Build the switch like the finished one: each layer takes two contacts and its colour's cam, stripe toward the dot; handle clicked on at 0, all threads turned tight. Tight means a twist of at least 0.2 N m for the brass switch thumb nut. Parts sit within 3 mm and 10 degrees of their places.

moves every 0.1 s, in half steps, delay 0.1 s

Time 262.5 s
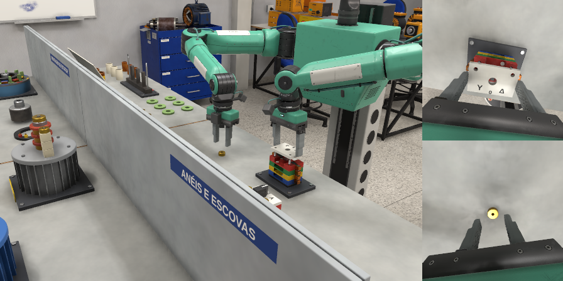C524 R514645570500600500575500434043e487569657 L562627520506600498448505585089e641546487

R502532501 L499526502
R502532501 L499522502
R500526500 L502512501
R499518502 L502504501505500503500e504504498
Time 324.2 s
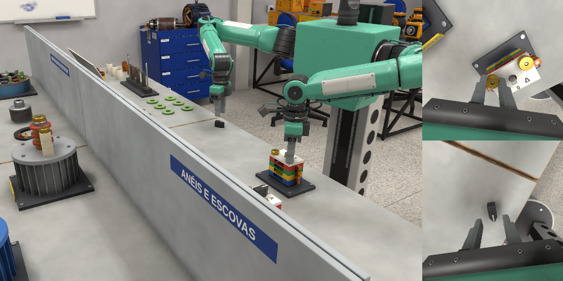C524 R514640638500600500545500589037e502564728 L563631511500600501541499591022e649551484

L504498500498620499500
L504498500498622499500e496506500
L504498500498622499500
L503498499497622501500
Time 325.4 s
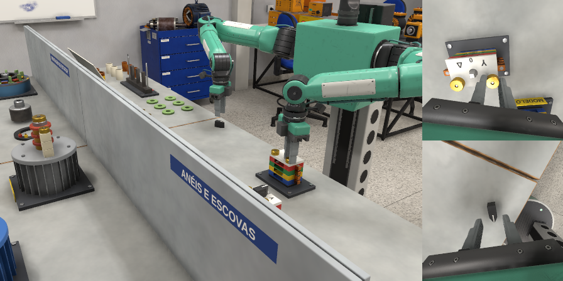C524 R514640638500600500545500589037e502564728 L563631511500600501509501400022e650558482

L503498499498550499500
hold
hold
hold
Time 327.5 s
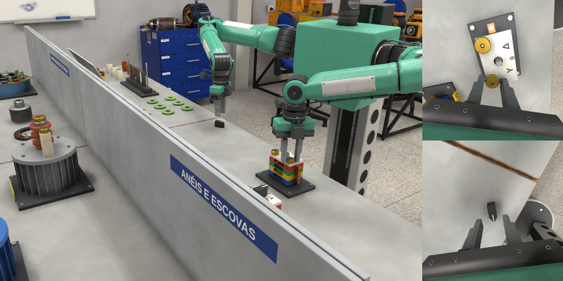C524 R514640638500600500545500589037e502565728 L563631511500600500594500535030e649553484

L503500499502386501500
L503498499500386500500
L503498499500386500500e495488504
R502502501 L502498501499388502500
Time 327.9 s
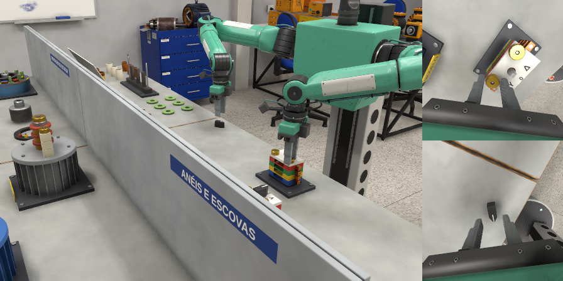C524 R514640638500600500545500589037e502564728 L563631511500600500536500593030e648551484

R502512501 L502498501499388502500
R503520499 L502500501502386501500e495488504
R501528498e492510490 L503498499502386501500
R503530499e493516488 L503498499499386502500
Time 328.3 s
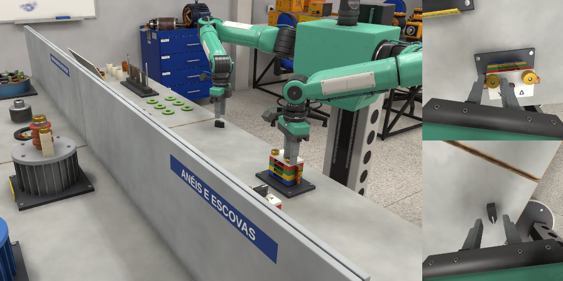C524 R514643638500600500545500590037e502566727 L563631511500600500455500589030e648548485

R502528501 L502498501500386500500
R502522501 L502498501500396500500
R503514499 L503498499500416500500
R503508499500502500462 L504500500500442500470
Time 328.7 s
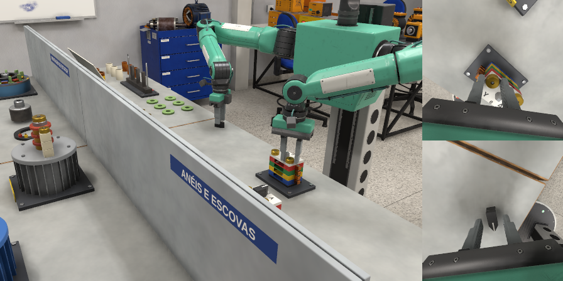C524 R514649638500600500545500589037e501568726 L563631511500600500405500531030e647546486

hold
L503498499500494500500
hold
L503498499500516500500
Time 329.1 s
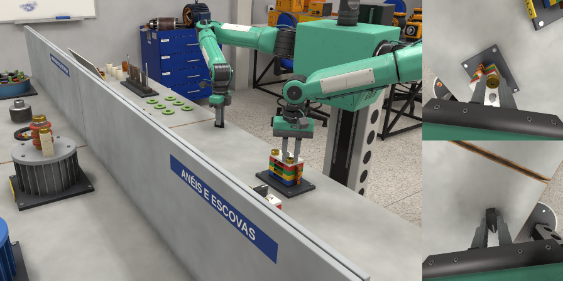C524 R514650638500600500545500589017e501568726 L563631511500600500401500513022e647545486

L503498499500544500500e498502499
L503498499500574500500
L503498499500598500500
L503498499500612500500e499512497
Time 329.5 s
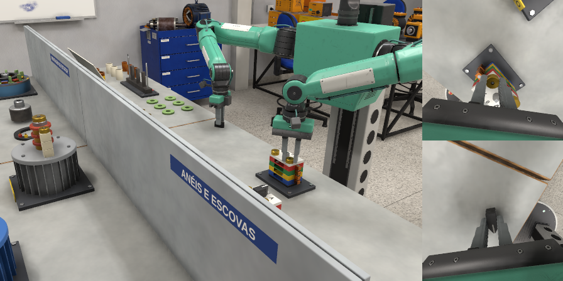C524 R514650638500600500545500589017e501567725 L563631511500600500413500550022e648547485

L504498500500618500500
L504498500498618499500
L504498500498616499500
L503498499498616499500e499512497
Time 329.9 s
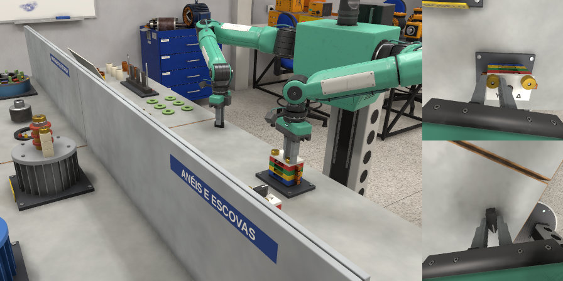C524 R514650638500600500545500589017e501568726 L563631511500600500481500598022e648550484

L503498499498618499500
L503498499498618499500
L503498499500618500500e498508499
L504498500500618500500
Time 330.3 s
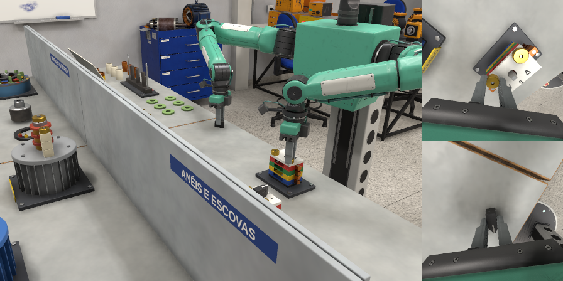C524 R514650638500600500545500589017e501568726 L563631511500600500562500578022e649552484

L504498500498618499500
L504498500498618499500
L504498500500618500500e498508499
L504498500500616500500
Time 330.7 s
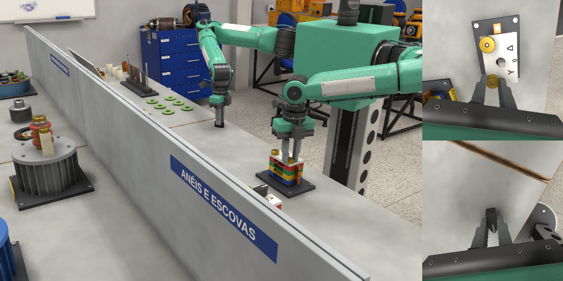C524 R514650638500600500545500589017e501568726 L563631511500600500600500503022e649555483

L504498500498616499500
L504498500498608499500e496508500
L504498500498592499500
L504498500498564499500
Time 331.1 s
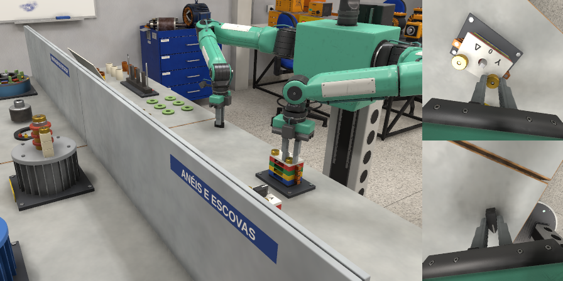C524 R514650638500600500545500589017e501568726 L563631511500600500572500431022e650556483

L503498499500532500500
hold
hold
L503498499500502500510
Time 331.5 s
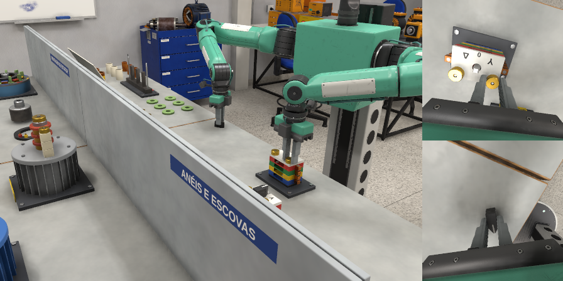C524 R514650638500600500545500589017e501568725 L563631511500600500557500418023e650557483

L503498499500502500507
hold
hold
R503496499 L502496501
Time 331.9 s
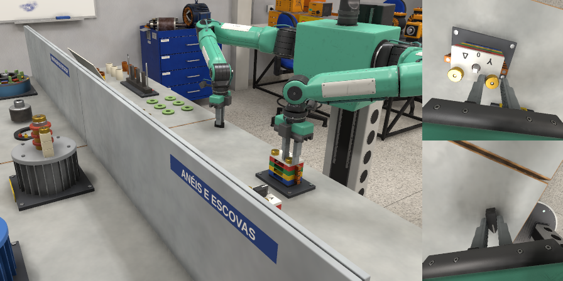C524 R514650638500600500545500589017e501568725 L563631511500600500556500417030e650557483

R505482496 L502482501
R508464488500498500500 L503464495
R519454460500494500500 L515452474500498500500
R531452430500490500500 L527448448500494500500e537478498
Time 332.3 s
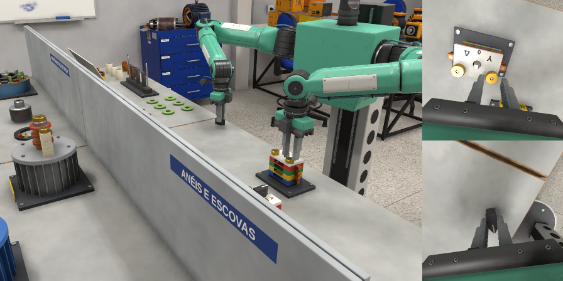C524 R515644634500600500544500590017e499565722 L564624509500600500557500418030e652554483

R540456405500484500500 L538454420500490500500e553482496
R545462393500478500500 L546462403500486500500e558494495
R547468390500472500500 L550468394500484500500e558504495
R547472390500470500500 L549474396500484500500e552502498
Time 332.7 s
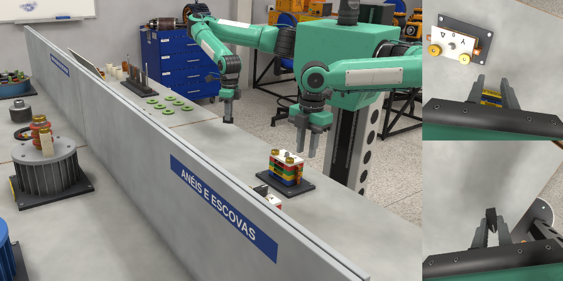C524 R524636612500600501529499596017e489557694 L572616489500600500564500423030e665552482

R549472391498470499500 L546484403500484500500
R547472390498468499500 L540492416498484499500
R546472392497468501500e506478373 L528506442498488499500
R546472392497470501500e517476375 L516516468500492500500
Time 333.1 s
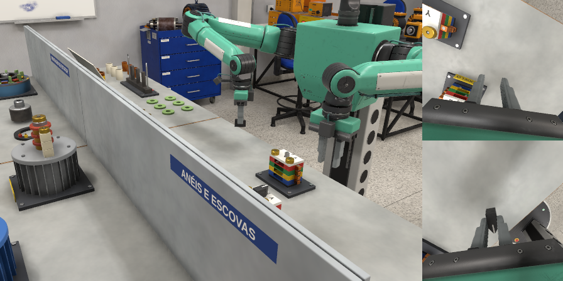C524 R534631588500600501506499600017e488552666 L580615471500600501572500431030e672554481

R545470391498470499500 L508512488
R545472391500470500500
R545472393499470502500
R545472393497468501500
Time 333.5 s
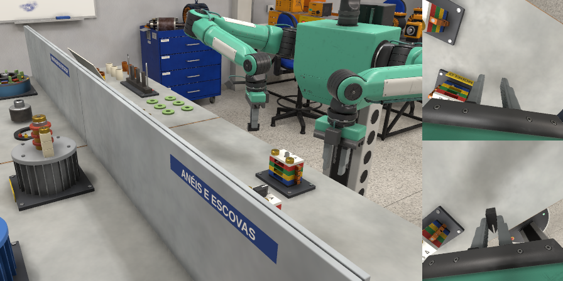C524 R543625564500600501484499599017e494549640 L581617469500600501573500432030e673555481

R545472393498468499500
R545472393498470499500
R545474393498470499500
R542476394497472501500
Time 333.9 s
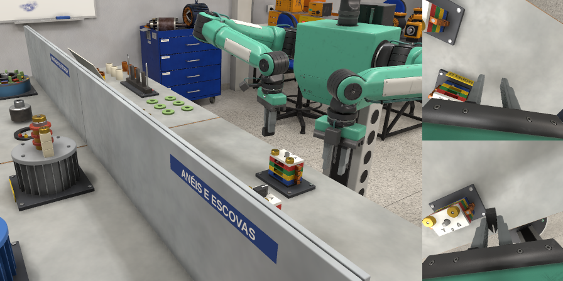C524 R553619541500600501461499592017e505550619 L581617469500600501573500432030e673554481

R541482400497476501500
R536492411497480501500
R525506440499488502500
R512516467499494502500
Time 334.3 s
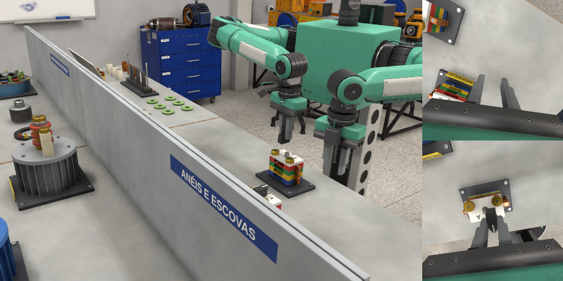C524 R561618522500600501448499585017e517552603 L581617469500600501573500432030e673554481

R503512488
hold
R500500504498500499500
hold
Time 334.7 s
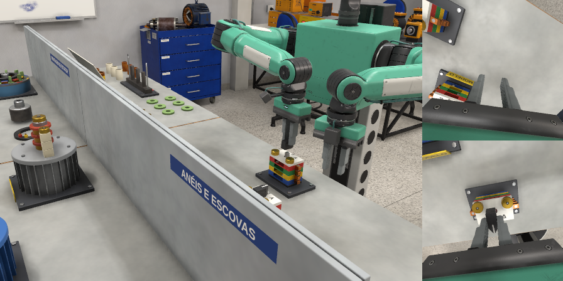C524 R561620520500600500447500585017e518553602 L581617469500600501573500432030e673554481

hold
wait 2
R500498504 L500498504
R498498506 L497496505
hold
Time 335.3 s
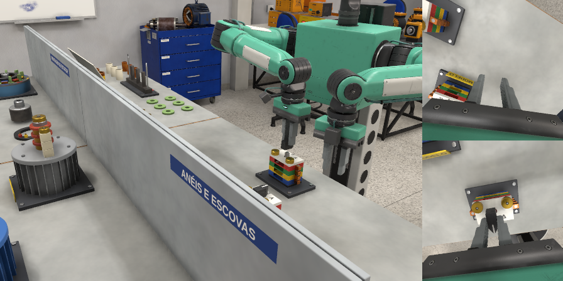C524 R561620520500600500447500585017e518553602 L581617470500600501573500432030e673554481

L500498504
hold
hold
R501506503
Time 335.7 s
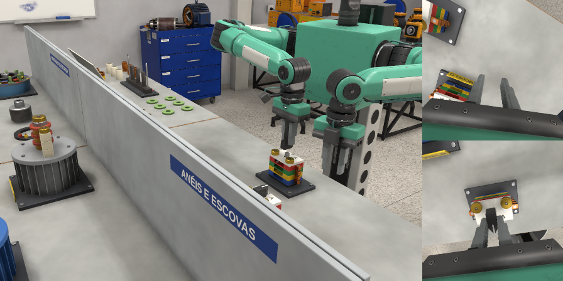C524 R561620520500600500447500585017e518553602 L581617470500600501573500432030e673554481

R501516503
R501518503
R501514503
R501514503
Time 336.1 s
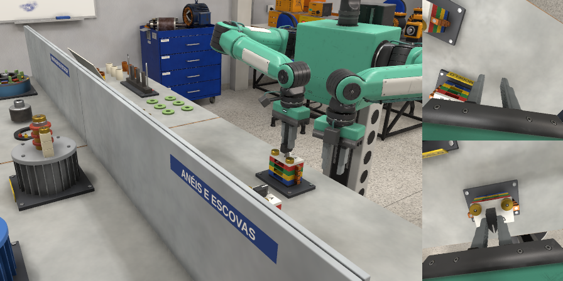C524 R561624520500600500447500585017e518555602 L581617470500600501573500432030e673554481

R501518503
R499516502
R501512503
R500510504
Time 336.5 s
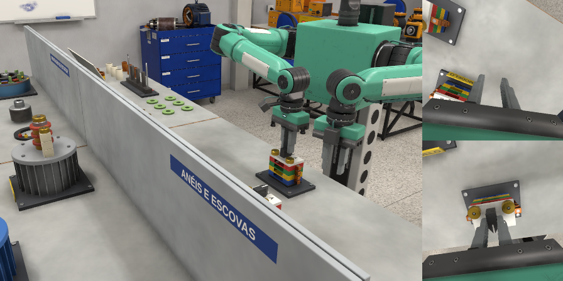C524 R561627520500600500447500585017e518557602 L581617470500600501573500432030e673554481

R500512504
R500518504e504506493
R501522503 L499498502
R501526503
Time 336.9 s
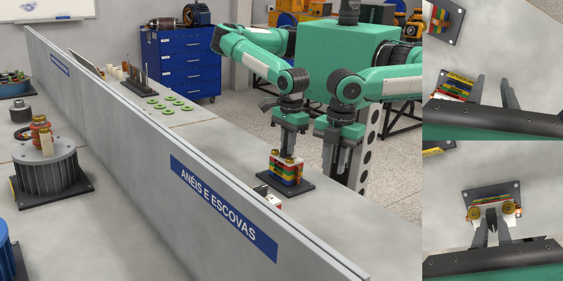C524 R561627520500600500447500585017e518556601 L581617470500600501573500432030e673554481

R501530503
hold
R501532503
hold
hold
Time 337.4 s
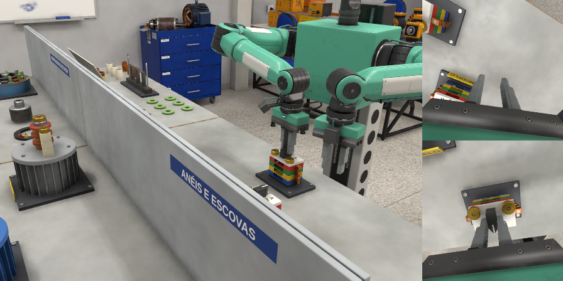C524 R561627520500600500447500585017e518556601 L581617470500600501573500432030e672554481

R500522504
R500514504
R501504503
R501498503
R501496503
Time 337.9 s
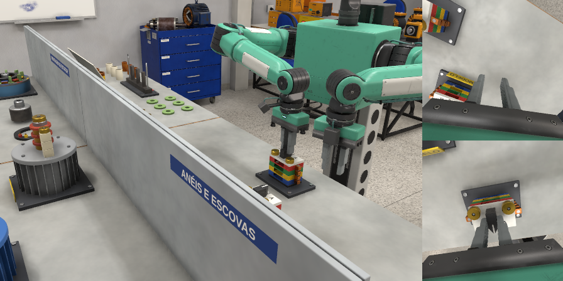C524 R561627520500600500447500585017e518556601 L580617470500600501573500432030e672554481

hold
hold
hold
R501496503500500500513
L501498503
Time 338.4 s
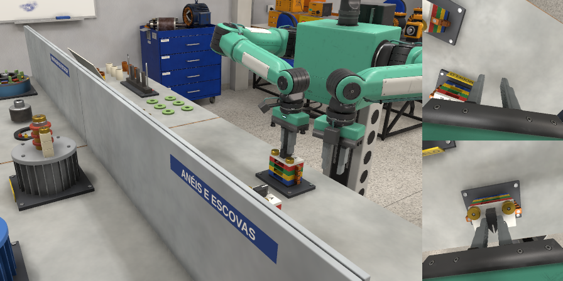C524 R561627520500600500447500585030e518556601 L581617470500600501573500432030e673554481

hold
hold
R500494504
R500476504
R498456511
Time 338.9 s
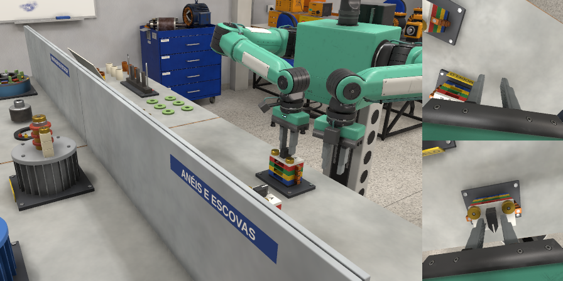C524 R561626520500600500447500585030e518555602 L581617470500600501573500432030e673554481

R484436535
R469424566500500500510
R457422592
R453432605500500500505
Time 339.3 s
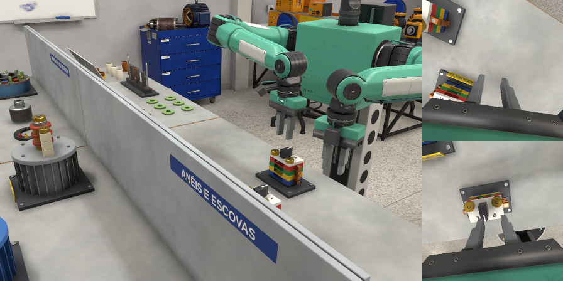C524 R557612529500600500447500585040e510546613 L581617470500600501573500432030e673554481

R451444604
R455460595
R469484570
R481504545
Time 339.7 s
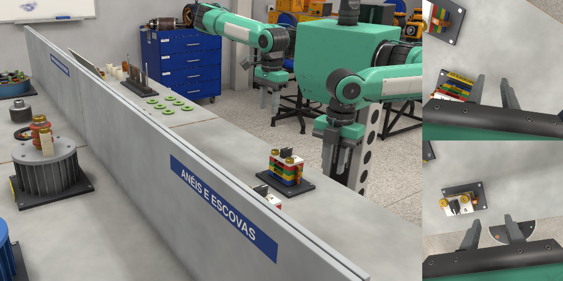C524 R547602549500600499447501585045e500541632 L581617470500600501573500432030e673554481

R490510522
hold
R502500504
hold
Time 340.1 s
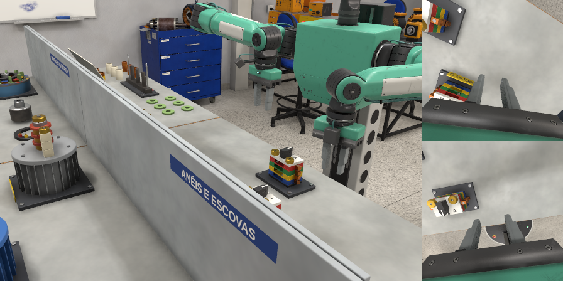C524 R545603553500600500447500585045e499542634 L581617470500600501573500432030e673554481

hold
hold
hold
hold
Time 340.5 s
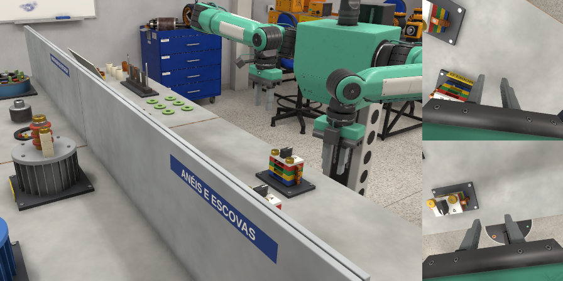C524 R545603553500600500447500585045e499542634 L581617470500600501573500432030e673554481

hold
hold
hold
hold
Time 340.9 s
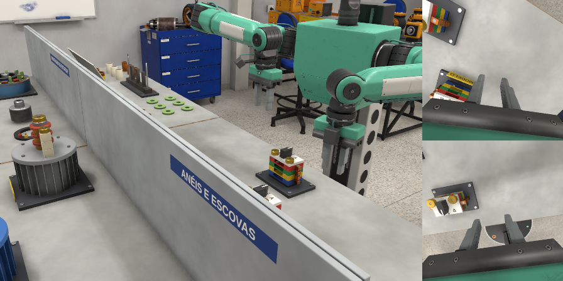C524 R545603553500600500447500585045e499542634 L581617470500600501573500432030e673554481

done
